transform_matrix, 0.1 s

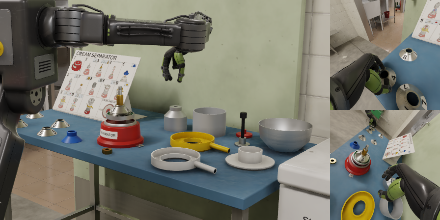R 496 -379 238, -1 0 -100, 50 87 0, 38, tips 15 20 124, 24 74 125, 6 73 125, -10 40 66, -21 39 59. L 572 362 19, 28 -38 -88, -80 -60 0, 18, tips 17 -22 107, 17 -68 108, 6 -43 74, -10 -40 66, -21 -39 59. Base. Camera -1216 -840 524, 94 27 -22, 28 -96 1
right matrix: -0.867 0.497 -0.007 0.496 0.498 0.867 -0.001 -0.379 0.005 -0.004 -1.000 0.238; gripper: 0.038; thumb: 0.015 0.020 0.124; index: 0.024 0.074 0.125; middle: 0.006 0.073 0.125; ring: -0.010 0.040 0.066; little: -0.021 0.039 0.059
left matrix: 0.532 -0.797 0.284 0.572 -0.702 -0.603 -0.378 0.362 0.473 0.002 -0.881 0.019; gripper: 0.018; thumb: 0.017 -0.022 0.107; index: 0.017 -0.068 0.108; middle: 0.006 -0.043 0.074; ring: -0.010 -0.040 0.066; little: -0.021 -0.039 0.059
base: 0.000 0.000 0.000

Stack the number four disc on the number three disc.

right matrix: -0.867 0.497 -0.007 0.497 0.497 0.868 -0.001 -0.378 0.006 -0.004 -1.000 0.238; ring: -0.010 0.041 0.066
left matrix: 0.533 -0.797 0.284 0.572 -0.702 -0.603 -0.378 0.362 0.473 0.002 -0.881 0.018; gripper: 0.003; thumb: 0.017 -0.029 0.105; index: 0.018 -0.062 0.105; middle: 0.006 -0.043 0.071; ring: -0.010 -0.040 0.063; little: -0.021 -0.039 0.057
